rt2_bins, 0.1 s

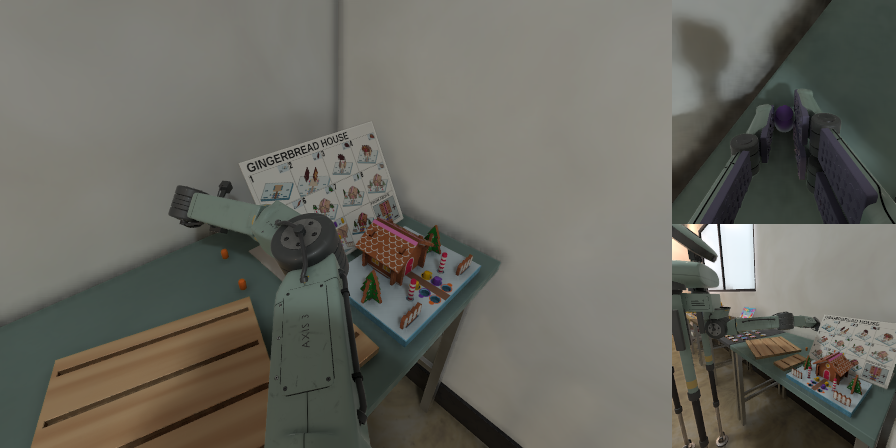R 1025 71 29, 66 -34 -67, -46 -89 0, 15. Base. Camera 242 -20 539, 80 -19 -57, -23 -97 0

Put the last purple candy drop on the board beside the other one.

0 128 128 133 128 128 128 235 128 128 128
